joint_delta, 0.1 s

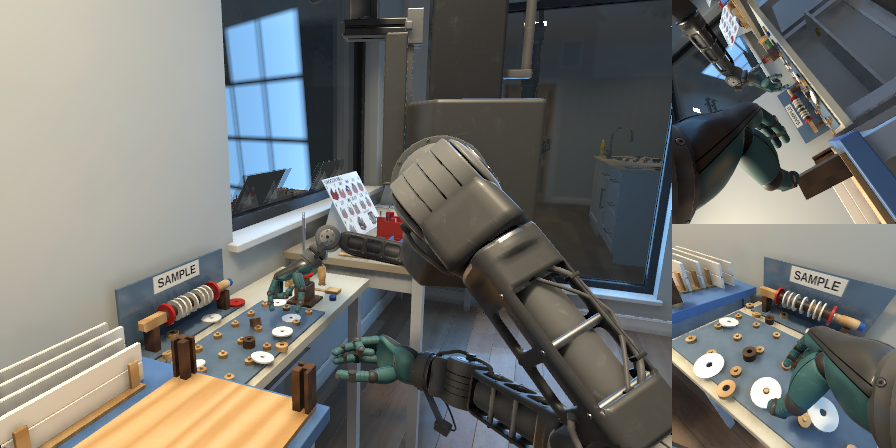R joints -27 26 19 122 55 -62 4, 392 -329 73, 0 42 -91, 100 0 0, 36, tips 15 12 124, 15 82 126, 7 44 74, -10 41 65. L joints -44 35 -57 125 -126 -45 21, 188 42 129, 97 23 -2, -23 97 -1, 45, tips 15 -17 124, 24 -77 126, 7 -77 125, -10 -40 66. Torso joints 371. Base. Camera 90 781 557, 14 -97 -22, -99 -15 0

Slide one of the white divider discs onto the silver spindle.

R504497493499492502503499t500500500i500500500m500500500r499500500 L500500500500500500500499t500500500i500500500m500500500r500500500
